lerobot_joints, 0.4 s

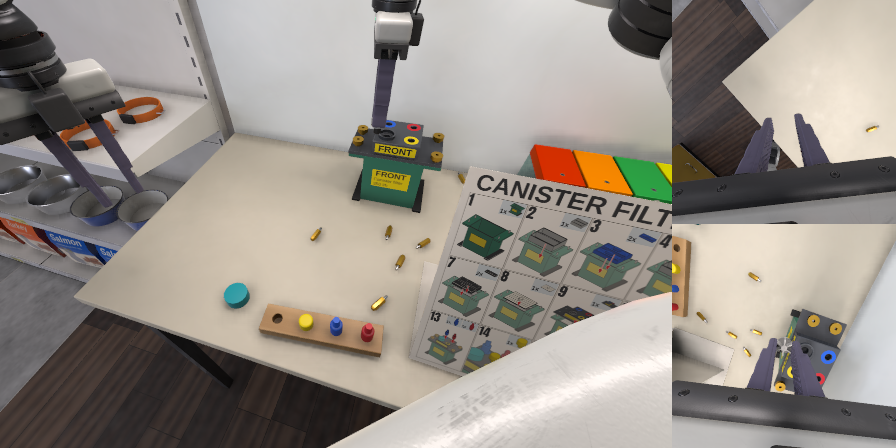R joints 113 35 -110 60 -70 94 -40, 579 -303 240, 0 1 -100, 88 -47 -1, 23. L joints 95 20 -77 62 87 -105 -117, 575 148 215, 0 0 -100, 36 -93 0, 34. Torso joints 394. Base. Head -23 49. Camera 142 -30 511, 61 -26 -75, -39 -92 0
{"right_j1.pos": 113.4, "right_j2.pos": 34.7, "right_j3.pos": -109.9, "right_j4.pos": 59.5, "right_j5.pos": -69.7, "right_j6.pos": 94.4, "right_j7.pos": -39.7, "right_grip.pos": 18, "left_j1.pos": 94.5, "left_j2.pos": 19.8, "left_j3.pos": -76.7, "left_j4.pos": 62.1, "left_j5.pos": 86.6, "left_j6.pos": -105.2, "left_j7.pos": -116.6, "left_grip.pos": 27, "t1.pos": 394.3, "forward.pos": 0.0, "left.pos": 0.0, "turn_left.pos": 0.0, "pan.pos": -22.8, "tilt.pos": 48.6}

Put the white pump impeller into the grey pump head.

{"right_j1.pos": 109.1, "right_j2.pos": 30.9, "right_j3.pos": -110.6, "right_j4.pos": 43.9, "right_j5.pos": -70.9, "right_j6.pos": 94.5, "right_j7.pos": -53.4, "right_grip.pos": 15, "left_j1.pos": 94.5, "left_j2.pos": 19.8, "left_j3.pos": -76.7, "left_j4.pos": 62.1, "left_j5.pos": 86.7, "left_j6.pos": -105.2, "left_j7.pos": -116.6, "left_grip.pos": 27, "t1.pos": 393.9, "forward.pos": -0.1, "left.pos": 0.0, "turn_left.pos": 0.0, "pan.pos": -22.8, "tilt.pos": 48.6}
